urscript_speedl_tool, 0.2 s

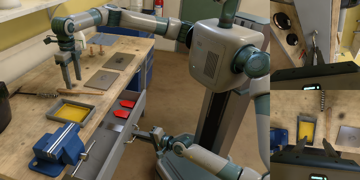R -284 499 791, 0 100 0, 32 0 95, 70. L 3 756 704, -78 30 55, -30 -95 11, 11. Camera 805, 0 57 82, 100 0 0

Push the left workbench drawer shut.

speedl(in_tool([0.000, 0.000, 0.000, 0.00, 0.00, 0.00]), a=5) # right
rq_move(115) # right
speedl(in_tool([0.055, 0.067, 0.199, 0.00, 0.00, 0.00]), a=5) # left
rq_move(255) # left
